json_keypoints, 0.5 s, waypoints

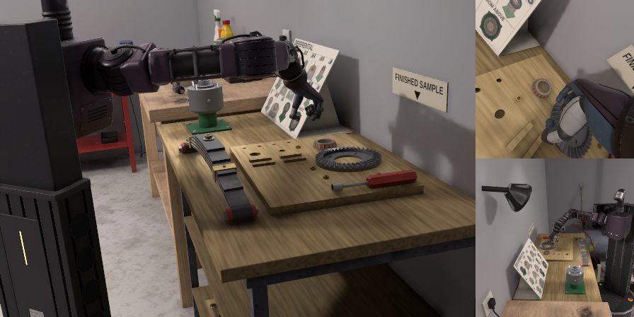R 458 -445 114, -12 11 -99, 78 -60 -16, 22, tips 13 15 91, 13 64 92, 5 37 63, -8 34 56, -18 33 51. Base. Camera -964 -1030 514, 83 47 -31, 47 -88 -7
{"arm": {"points": [471.7, -457.9, 232.2, 440.9, -431.8, 117.2, 474.1, -457.3, 110.4], "thumb": [13.3, 15.1, 90.6], "index": [13.5, 63.6, 91.6], "middle": [5.4, 36.6, 62.7], "ring": [-8.4, 33.9, 55.9], "little": [-17.9, 33.0, 50.6]}, "base": [0.0, 0.0, 0.000]}

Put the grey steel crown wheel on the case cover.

{"arm": {"points": [486.5, -644.6, 183.6, 457.5, -609.4, 70.6, 484.0, -641.5, 61.8], "thumb": [13.5, 14.6, 90.7], "index": [13.3, 63.2, 91.7], "little": [-17.7, 33.0, 50.7]}, "base": [0.1, 0.1, 0.000]}
